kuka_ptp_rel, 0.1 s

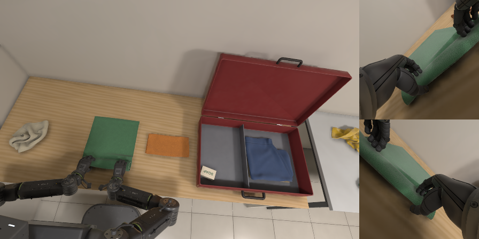R joints 28 40 -85 113 -24 -69 90, 410 -89 800, 30 3 -95, 95 9 30, 35, tips 12 16 104, 18 63 105, 4 63 105, -11 64 102, -23 65 92. L joints 28 37 -83 113 -23 -70 87, 413 70 808, 30 -3 -95, -95 9 -30, 35, tips 13 -15 105, 18 -63 105, 3 -63 105, -11 -64 102, -23 -65 92. Torso joints 788. Base. Camera 181 -328 1965, 45 -7 -89, 7 -99 12

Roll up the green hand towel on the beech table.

R: GRIP(35.2)
L: PTP_REL {A1 -0.06, A2 -0.02, A3 0.03, A4 -0.21, A5 -0.07, A6 0.19, A7 0.07}
L: GRIP(35.0)
